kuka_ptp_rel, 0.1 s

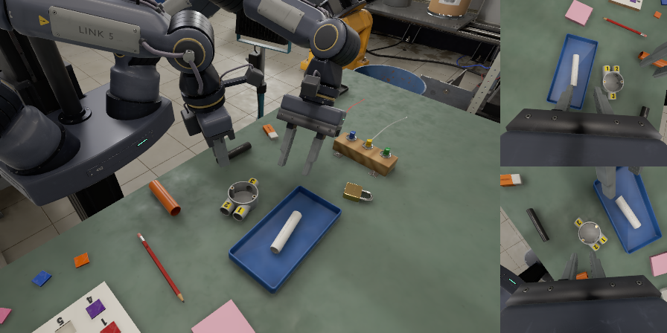R joints -18 43 16 77 -27 67 -16, 523 6 132, 8 12 -99, 84 -54 0, 22. L joints 0 56 16 47 -4 75 -77, 649 75 124, 3 -50 -86, -100 -6 0, 40. Torso joints 477. Camera 831 -334 521, -42 60 -68, 82 58 0

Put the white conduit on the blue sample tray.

END
